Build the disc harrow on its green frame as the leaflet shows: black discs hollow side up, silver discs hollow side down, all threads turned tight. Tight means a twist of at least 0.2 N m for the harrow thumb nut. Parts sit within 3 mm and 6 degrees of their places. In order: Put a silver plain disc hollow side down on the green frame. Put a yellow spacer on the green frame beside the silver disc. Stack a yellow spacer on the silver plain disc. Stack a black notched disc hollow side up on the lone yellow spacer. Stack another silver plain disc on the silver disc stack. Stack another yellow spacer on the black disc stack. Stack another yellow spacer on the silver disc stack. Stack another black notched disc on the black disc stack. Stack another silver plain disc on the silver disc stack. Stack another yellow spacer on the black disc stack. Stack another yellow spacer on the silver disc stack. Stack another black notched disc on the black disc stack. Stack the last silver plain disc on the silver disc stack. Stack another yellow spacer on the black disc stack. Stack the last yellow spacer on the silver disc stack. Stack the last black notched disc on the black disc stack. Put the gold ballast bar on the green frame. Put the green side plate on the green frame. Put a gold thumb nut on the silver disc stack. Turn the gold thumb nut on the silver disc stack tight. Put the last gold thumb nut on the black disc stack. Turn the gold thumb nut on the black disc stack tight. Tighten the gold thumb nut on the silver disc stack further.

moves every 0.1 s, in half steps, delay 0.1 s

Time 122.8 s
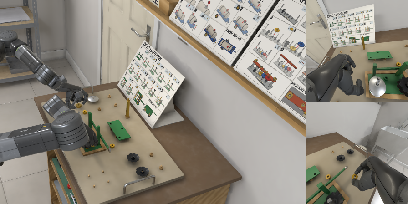C534 R467758550527590533578500437006t515531624i516560626m507545563r490542556l478542551e458690482 L444760610530591471431500428025t516481607i516425608m506456574r490460566l479461559e353710658

R480452544500468500500e490474500 L501512547500538500500
R480456544500470500500e489474505 L501514545500536498500t500498500
R480460544500472500500 L503518545500536498500
R481466542502478500500 L502524543502536500500t500502500i500501500
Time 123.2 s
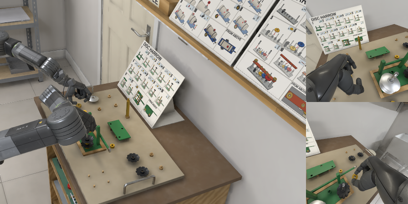C534 R462748560518591538591499458006t515531624i516560626m507545563r490542556l478542551e456685482 L444763620521591463414499449019t517477607i517430608m506456575r490460567l479461560e342713661

R483486533502486500500 L503530538502534500500t500500499i500503499m500500499r500500499l500500499
R487500524500492500500 L502534534500532500500t500499500i499500500
R493510512500494500500 L503536528500528498500t500498500i500501500e508516500
R497510503 L502536518501524498500i500499500
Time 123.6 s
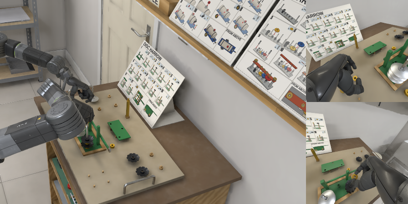C534 R458745569514591540595499469006t515531624i516560626m507545563r490542556l478542551e455683486 L445770629511591459404499473018t517477606i517432607m506456574r490460566l478461559e340716661

R499506496 L500534508502516500500i500499500l500500501
R499502496 L499532502502510500500m500500501
R499500496 L500524500
L500514498500502500500
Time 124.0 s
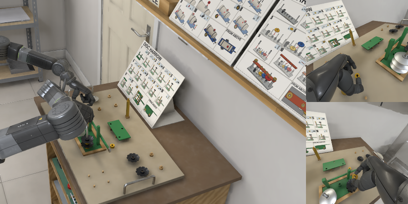C534 R458746569513591540596499471006t515531624i516560626m507545563r490542556l478542551e455684487 L445778632506591458401500485018t517476607i517431607m506456574r490460566l478461560e342720661

L499506496
L500502498
hold
hold
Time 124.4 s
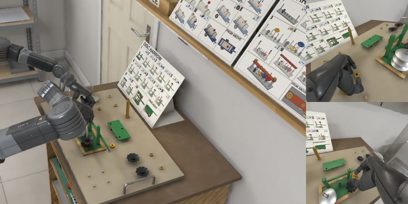C534 R458746569513591540596499471006t515531624i516560626m507545563r490542556l478542551e455684487 L445780632506591458401500486018t517476606i517430607m506456575r490460566l478461560e342721661

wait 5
R501498496
hold
hold
hold
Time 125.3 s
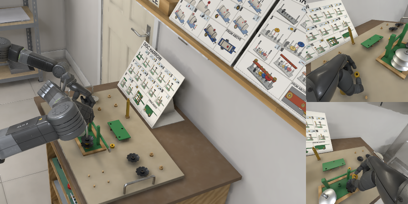C534 R458746569513591540596499471006t515531624i516560626m507545563r490542556l478542551e455684486 L445780633506591458401500486018t517476606i517430607m506456575r490460566l478461560e342721661

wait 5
R499506496 L502504500
R499512496 L506512501
R501514496 L506520501
R501510498 L504524499
R500510498 L501518498
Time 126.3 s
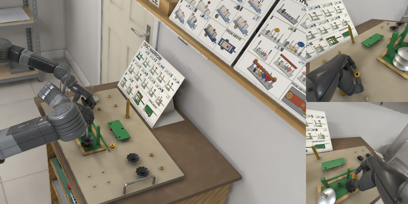C534 R459749569513591540596499471006t515531624i516560626m507545563r490542556l478542551e456686487 L446783633506591458401500486018t517476606i517430607m506456575r490460566l478461560e343723661

R497512497 L499510496t500497500i500502500
R499520496 L498504499t501495500i501505500
R501528498
R500540498 Li500505501
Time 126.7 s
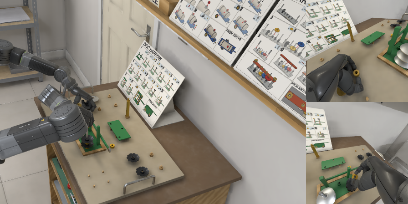C534 R458752569513591540596499471006t515531624i516560626m507545563r490542556l478542551e457687487 L446787633506591458401500486014t517473607i517432607m506456575r490460566l478461560e344724661

R500546498e506518515 Li500505501
R499548496 Lt500499500i500505500
R499544496 Lt500498500i501506500
R500534498 L499498496t500500499i501502499m500500499
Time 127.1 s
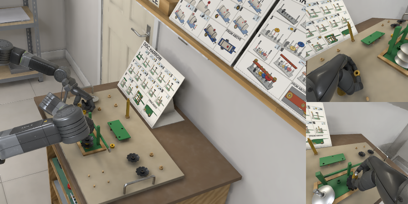C534 R459762569513591540596499471006t515531624i516560626m507545563r490542556l478542551e458692490 L446787633506591458401500486009t518471607i518438609m506456575r490460566l478461560e344724661

R501520498t501509497i501492497r500501500 Lt500497498i501503498m500500498r500500499l501500498
R499510496t500503499i500497499 Lt501495497i501505496m500500497r500500497
Rt500499500i500501500r500499500 Lm500500497l501499497
R500498498t500499500i500501500r500499500 Lt501494498i501507497m500500497r500500497
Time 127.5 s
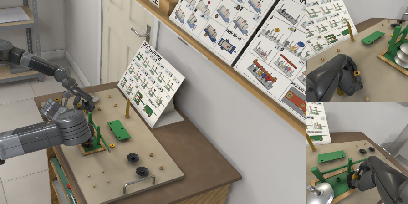C534 R459767569513591540596499471007t515531624i516560625m507545563r490542556l478542551e459695492 L446787633506591458401500486007t518470606i519440608m507456573r490460565l479461559e344724661

Rt500498500i500502500 Lt500495498m500500497r500500497l501500497
Rt500498500i500502500 Li501508497m500500497r500500497l500500498
Rt500495500i499507500m500500502r500500501l500499501 Lm500500497r500500497l500500498
Rt500497500r500498503 Lm500500497r500499497l500500498
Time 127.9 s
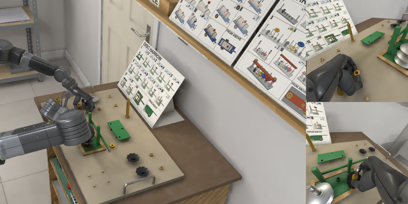C534 R459768569513591540596499471010t515529624i516562626m507545563r490542556l478542551e459695492 L446787633506591458401500486006t518469606i518439608m507456569r490460561l479460556e344724661

Ri500504500m500499507r500499506l501498505
Rm500497506l501499503 Lm500500497r500499498l500499498
Rm500499506r500500503l501498504
Rm500500505r500500502l501499503
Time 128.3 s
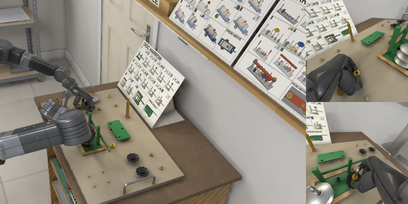C534 R459768569513591540596499471016t515525624i515568626m507543569r490540562l479540555e459695492 L446787633506591458401500486006t518469606i518439609m507456566r490459558l479460553e344724661

R500496498r500500502 Lm500499498r499499499l500499499
Rr500500502l500500502
Rr500500502
Rr500500502l500500501 Lr500498499l500500499
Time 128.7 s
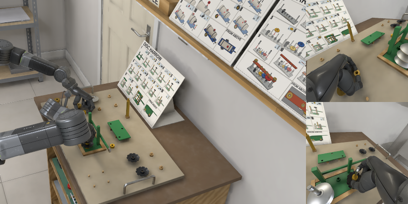C534 R459767569513591540596499471016t515525624i515568626m507543573r490540564l479538558e459695492 L446787633506591458401500486006t518469606i518439609m507455563r490459557l478459552e344724661

Rl500501501
R499496496 L500496498
R499490496 L500490498
R499482496 L499480496
R497476488 L498470492500496500500
R498470476 L499462486500488500500
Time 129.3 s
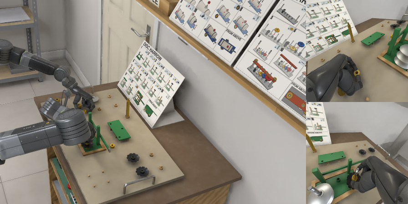C534 R459766569513591540596499471016t515525624i515568626m507543574r490540566l478539559e459694491 L446786633506591458401500486007t518469606i518439609m507455563r490457556l478459551e344723661

R514464457 L500452473500480500500e496462501
R536460444t500498500i499502500 L499446461500472500500
R561470448t500492500i499508500 L499448455500468502500
R581486461t500487500i500513500 L499452455500466502500
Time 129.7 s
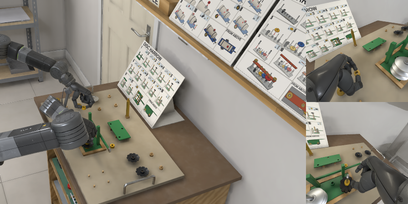C534 R462758561513590541596499471016t515525624i515569626m507543574r490540566l478539559e458690480 L446776628512590459404500473007t518469606i518439609m507455563r490457556l478459551e342716661

R595498475 L500454457500464500500
R599506482 L500458457500464500500
R596514489e503518477 L500460457500464500500
R593520494e504516491 L498460457500464500500
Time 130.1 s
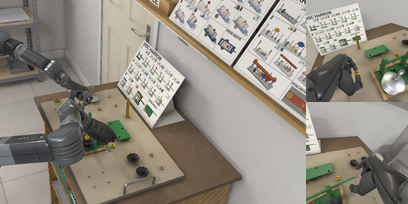C534 R482758555513591540596500471035t515513624i515581626m507543574r490540566l478539559e458694467 L447766619521591464414500449007t518469606i518439609m507455563r490457556l478459551e345712660

R586524497 L497460455500464500500
R576528498 L498462457500464500500
R562528501 L499460455500464500500
R548528503 L498462451500466500500e563468472
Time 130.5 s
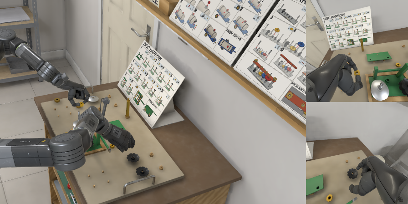C534 R501763554513591540596500471036t515512624i515581626m507543574r490540566l478539559e459698467 L447758611531591471431500427007t518469606i518439609m507455563r490457556l478459551e354708657

R530528503 L498464451500468500500e566466465
R517526502 L496468451500470500500e561466464
R506522501 L497472453500474500500e558468461
R500514500 L497478455500480500500
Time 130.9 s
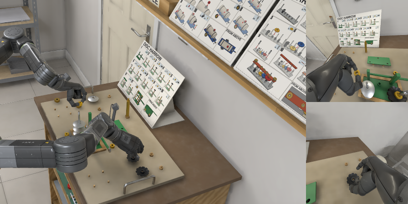C534 R509770554513591540596500471036t515512624i515581626m507543574r490540566l478539559e461702469 L447750601537590480451501413007t518469606i518439609m507455563r490457556l478459551e368701650

R498506500 L499490461498484500500
L499504471499490502500
L499510486500496502500
L497510495
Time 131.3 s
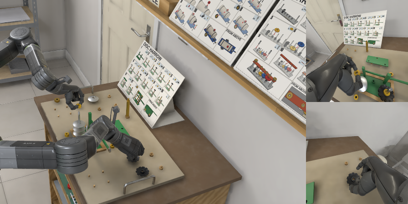C534 R509772554513591541596500471036t515512624i515581626m507543574r490540566l478539559e461704470 L447749593539591484462500407007t518469606i518439609m507455563r490457556l478459551e377698643

L498508499
L498504500
R498498499
hold
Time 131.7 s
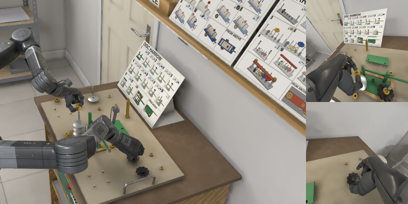C534 R509772554513591540596499471036t515512624i515581626m507543574r490540566l478539559e461704470 L447751592539591484462500407007t518469606i518439609m507455563r490457556l478459551e378699643

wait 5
R497496503 L496498501
hold
hold
L498498500
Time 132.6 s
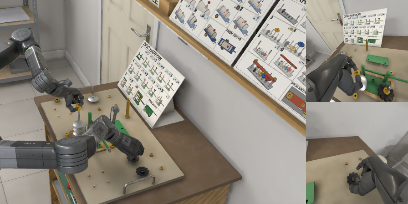C534 R509772555513591540596499471036t515512624i515581626m507543574r490540566l478539559e461704470 L447751592539591484462500407007t518469606i518439609m507455563r490457556l478459551e378699643

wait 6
R498506500 L499506502
R500514500 L499512504
R500522500 L499512502
R500524500 L498510500
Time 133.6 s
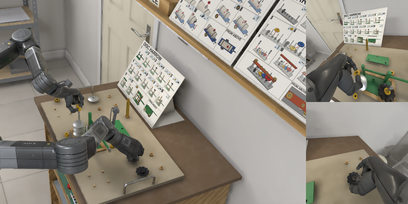C534 R509774555513591540596499471036t515512624i515581626m507543574r490540566l478539559e461704470 L447752593539591484462500407007t518469606i518439609m507455563r490457556l478459551e378700643

R498520500 L498510500
R498510500t500504500i500497500 L498512500
R498504500t500506500i500495500 L496516501
L496522499
